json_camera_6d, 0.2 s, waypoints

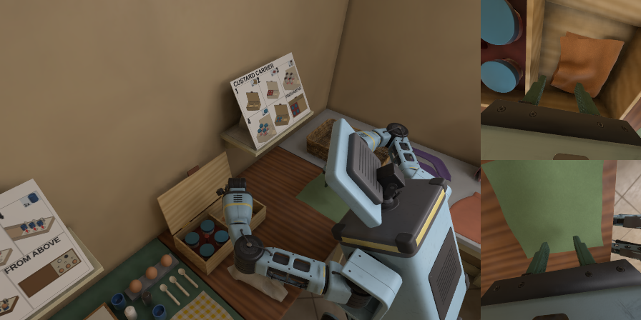R 438 131 1444, 0 77 64, 75 43 -51, 47. L -15 263 1343, -1 76 65, 67 -48 57, 56. Base. Camera 1141, 0 -76 -65
{"right": {"position": [0.438, 0.131, 1.444], "rotation": [0.664, -0.480, 0.573, 0.748, 0.428, -0.507], "gripper": 0.047}, "left": {"position": [-0.015, 0.263, 1.343], "rotation": [-0.744, -0.440, 0.504, 0.669, -0.480, 0.568], "gripper": 0.056}, "base": [0.000, 0.000, 0.000]}

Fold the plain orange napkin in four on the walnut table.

{"right": {"position": [0.438, 0.131, 1.444], "rotation": [0.664, -0.481, 0.572, 0.747, 0.429, -0.507], "gripper": 0.047}, "left": {"position": [-0.015, 0.263, 1.342], "rotation": [-0.749, -0.436, 0.500, 0.663, -0.483, 0.572], "gripper": 0.056}, "base": [0.000, 0.000, 0.000]}
